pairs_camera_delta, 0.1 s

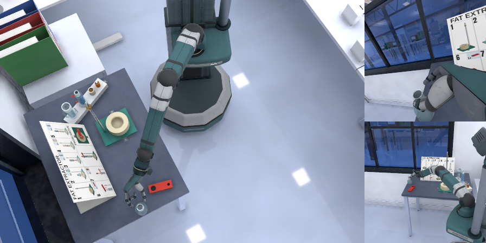R -209 379 1837, 31 92 25, -93 35 -11, 29, tips 15 17 124, 16 77 125, 6 44 74. Base. Camera 1959, -1 -33 -94

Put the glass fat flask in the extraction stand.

position x=+4 y=+17 z=+13 rotation rx=+0.0 ry=-0.1 rz=-0.5 grip=+1 index index_x=+0 index_y=+0 index_z=+0 middle middle_x=+0 middle_y=+0 middle_z=+0 | base forward=+0 left=+0 turn_left=+0.0
